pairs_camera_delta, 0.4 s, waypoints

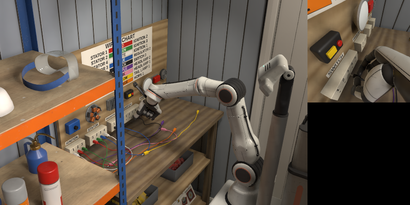R -92 87 1978, -57 69 46, 46 -20 87, 0, tips 28 53 154, 28 80 157, 9 64 89, -14 61 79, -31 59 72. Base. Camera 1011, 1 -89 -45

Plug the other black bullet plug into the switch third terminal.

position x=-5 y=-2 z=+2 rotation rx=+0.0 ry=-0.2 rz=+0.4 thumb thumb_x=+2 thumb_y=+20 thumb_z=-11 index index_x=+2 index_y=-19 index_z=-12 middle middle_x=+0 middle_y=+0 middle_z=+1 ring ring_x=+0 ring_y=+0 ring_z=+0 little little_x=+1 little_y=-1 little_z=+1
